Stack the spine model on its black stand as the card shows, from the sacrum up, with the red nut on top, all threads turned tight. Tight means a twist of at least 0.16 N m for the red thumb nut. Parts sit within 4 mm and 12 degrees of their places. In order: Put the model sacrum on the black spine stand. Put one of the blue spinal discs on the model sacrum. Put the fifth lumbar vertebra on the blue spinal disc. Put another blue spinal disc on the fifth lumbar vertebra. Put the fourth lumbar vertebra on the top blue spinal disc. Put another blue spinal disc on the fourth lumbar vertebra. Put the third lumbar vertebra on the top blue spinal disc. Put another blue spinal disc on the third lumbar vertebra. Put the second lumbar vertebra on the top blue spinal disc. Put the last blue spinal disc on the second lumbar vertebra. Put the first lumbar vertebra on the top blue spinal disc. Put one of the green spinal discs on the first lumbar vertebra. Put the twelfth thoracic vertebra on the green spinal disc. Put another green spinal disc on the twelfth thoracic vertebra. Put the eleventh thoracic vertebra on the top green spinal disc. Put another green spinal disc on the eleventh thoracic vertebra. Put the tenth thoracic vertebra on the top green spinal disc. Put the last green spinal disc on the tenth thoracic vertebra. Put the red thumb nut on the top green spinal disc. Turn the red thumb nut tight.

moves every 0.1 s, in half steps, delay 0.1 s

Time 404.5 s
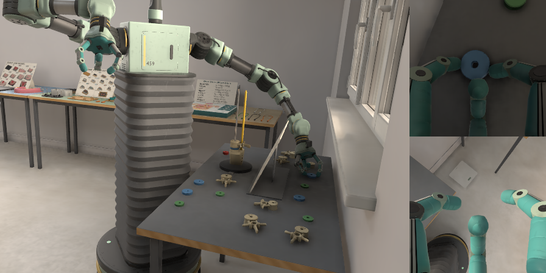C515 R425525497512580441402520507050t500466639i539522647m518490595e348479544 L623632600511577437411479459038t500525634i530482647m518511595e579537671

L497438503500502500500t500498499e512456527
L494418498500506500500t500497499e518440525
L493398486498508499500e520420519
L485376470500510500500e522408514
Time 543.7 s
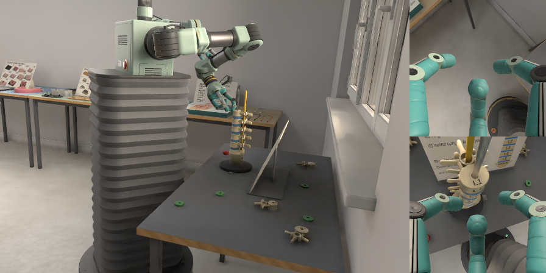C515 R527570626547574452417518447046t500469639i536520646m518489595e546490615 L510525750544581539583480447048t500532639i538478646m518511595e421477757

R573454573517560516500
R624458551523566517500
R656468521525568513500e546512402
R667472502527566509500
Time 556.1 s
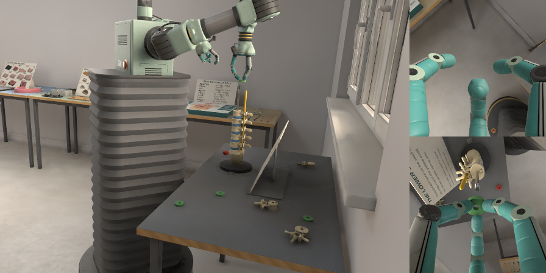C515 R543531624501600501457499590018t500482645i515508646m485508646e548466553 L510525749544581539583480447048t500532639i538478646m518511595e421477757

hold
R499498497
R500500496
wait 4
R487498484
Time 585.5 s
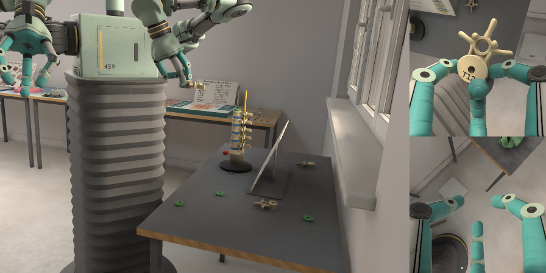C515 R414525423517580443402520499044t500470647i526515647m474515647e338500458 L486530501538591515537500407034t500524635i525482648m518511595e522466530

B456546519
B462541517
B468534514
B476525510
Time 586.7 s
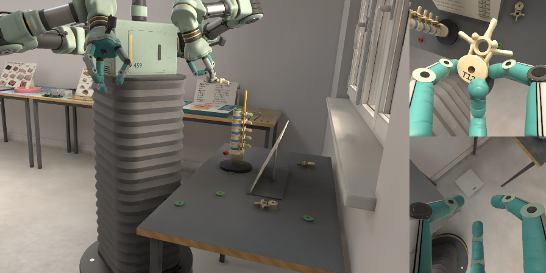C515 R443526467523581445403520489044t500470647i526515647m474515647e365500497 L507531552536591519545501411034t500524635i525482648m518511595e542466587

B464558521
B464557520
B466554519
B470548517
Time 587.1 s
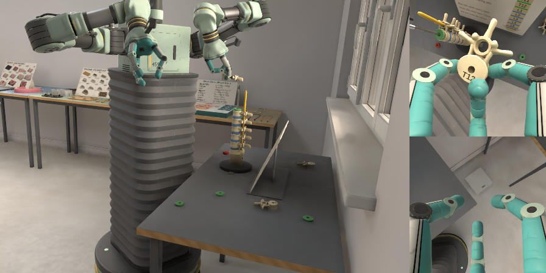C515 R463525496525580446403519484044t500470647i526515647m474515647e381500518 L521531584535592520550500413034t500524635i525482648m518511595e553466617

B475540514
B481530511
B488518507
hold
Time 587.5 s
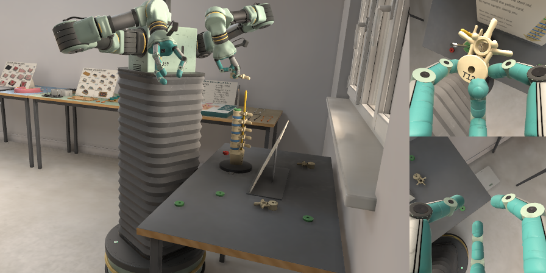C515 R475524516527580447404519480044t500470647i526515647m474515647e393501535 L530531606534592522554500416034t500524635i525482648m518511595e560467640

hold
hold
hold
hold
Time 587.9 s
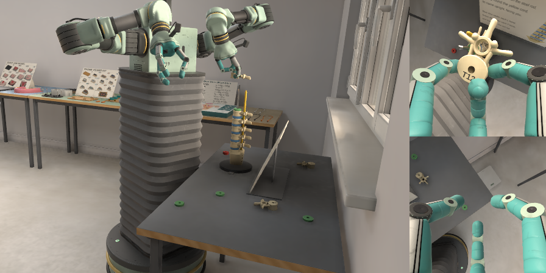C515 R476526515528580448404520480044t500470647i526515647m474515647e394501537 L530531606534591522554501416034t500524635i525482648m518511595e560467642

hold
hold
hold
hold
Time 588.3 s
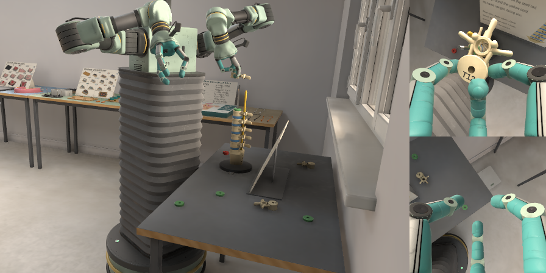C515 R476525517528580447404520479044t500470647i526515647m474515647e394500536 L531531608534592522554500416034t500524635i525482648m518511595e561466643

R498498499 L511504520502500496500
L524508541505500493500
L534516558507500490500
L534522558507500490500
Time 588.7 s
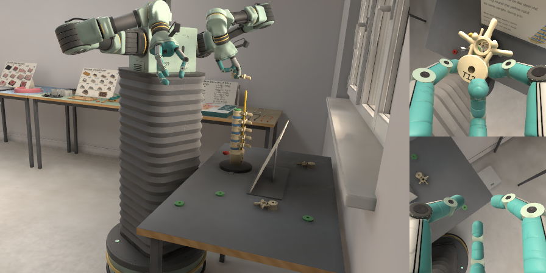C515 R476525516528580448404520479044t500470647i526515647m474515647e394500537 L532531609535591523554500416034t500524635i525482648m518511595e562466644

L524526545506500492500e511502511
L514524528e503502503
L503520512
L500516504501500498500
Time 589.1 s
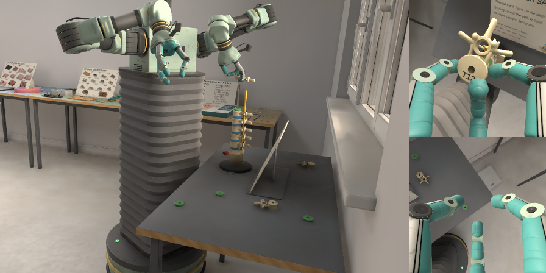C515 R476525517528580447404520479044t500470647i526515647m474515647e394500536 L537535617540588526554500416034t500524635i525482648m518511595e564466647

L501514503
L500512504
L500512504
L500512504
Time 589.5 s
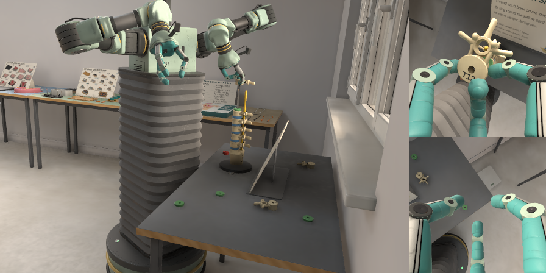C515 R476525516528580447404520479044t500470647i526515647m474515647e394500536 L537538617540588526554500416034t500524635i525482648m518511595e564467646

L501516503
L499522502
L499526502
L498530504
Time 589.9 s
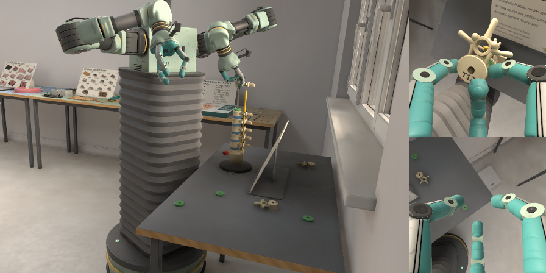C515 R476525517528580447404520479044t500470647i526515647m474515647e394500536 L537541618540588526554500416034t500523635i525481648m518511595e565470646

L498534504499500497500
L498542504499500491500
L499556502500502480500
L498568504499502467500
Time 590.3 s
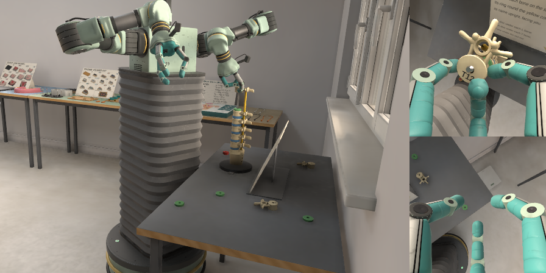C515 R476525517528580447404520479044t500470647i526515647m474515647e394500536 L537547618542587526554500416034t500523635i526481648m518511595e565474643

L498570504499502462500e449540430
L498564504497500462500e445542431
L499552502497500472500e458538450
L499540502499500482500e470532463
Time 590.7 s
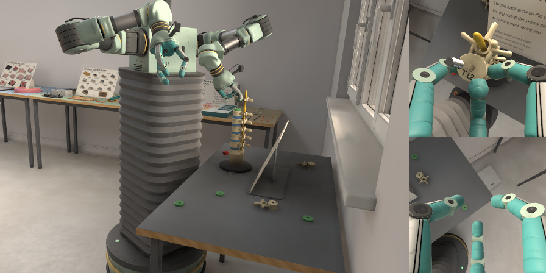C515 R476525516528580447404520479044t500470647i526515647m474515647e394500536 L537559618558577526553489416034t500523634i526481648m518511595e557480633

L499528502
L499518502
L499510502
hold
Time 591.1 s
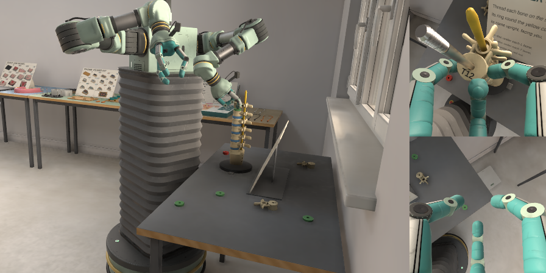C515 R476525517528580447404520479044t500470647i526515647m474515647e394500536 L538564618564573526552485416034t500523634i526481649m518511595e553484628

hold
hold
Lt500509502i509495500
Lt500517505i509498499
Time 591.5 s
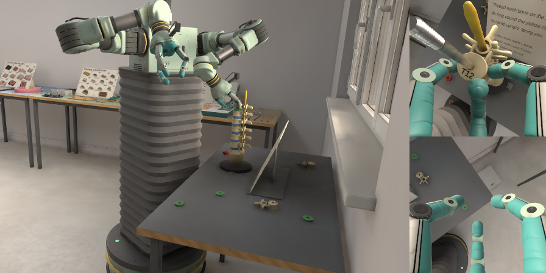C515 R476525517528580447404520479044t500470647i526515647m474515647e394500536 L537565618563573526552485416034t500523634i526481649m518511595e553484628

Lt500517505i509501498
L500498504t500506503i508500498
Lt500497501i505498499
Li503497500
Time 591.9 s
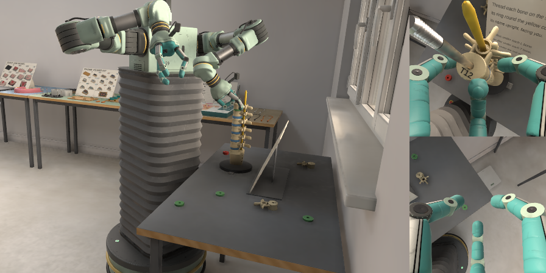C515 R476525516528580447404520479044t500470647i526515647m474515647e394500536 L537565617563573526552485416050t500538639i535481647m518511595e553484628

Lt500496500
hold
Lt500498499
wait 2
R505508504503508503500 L481494505
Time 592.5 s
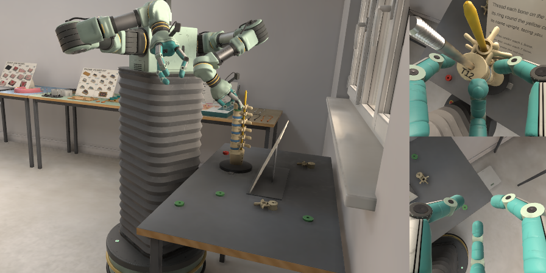C515 R476525517528580447404520479044t500470647i526515647m474515647e394500536 L537565618563573526552485416048t500532639i538478647m518511595e553484628

R510522507508516506500 L460490507
R517540507516528509500 L431482508
R519556506520538509500 L421472507498500499500
R521578507527550509500 L436436507497504501500
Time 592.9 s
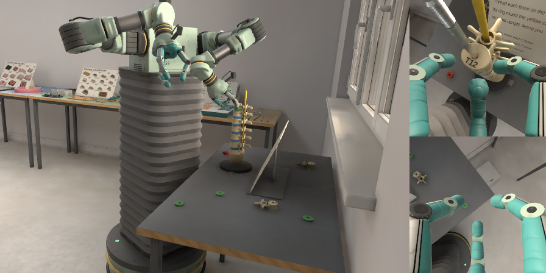C515 R477528517522583449402518487044t500470647i526515647m474515647e398500536 L532564618564573526552485416048t500532639i538478647m518511595e549483625

R519598506531558509500 L470400509497510503500e487416520
R517618505532566507500 L520374509497516507500e536404563
R515630504531568504500 L562372507496520509500e574412597
R514640502529570499500 L598382505496524509500e600434621
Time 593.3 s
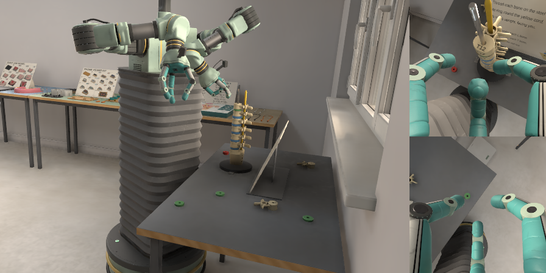C515 R479544517503592460403512521044t500470647i526515647m474515647e409501534 L525551619564574521548484413048t500532639i538478647m518511595e544470626

R511646500526570496500 L618400505496528509500e614466636
R506652496525570491500 L632422513497532507500e619492649
R505654493522570490500 L639442520495536507500e621520660
R504656491521570487500 L644464535495538507500
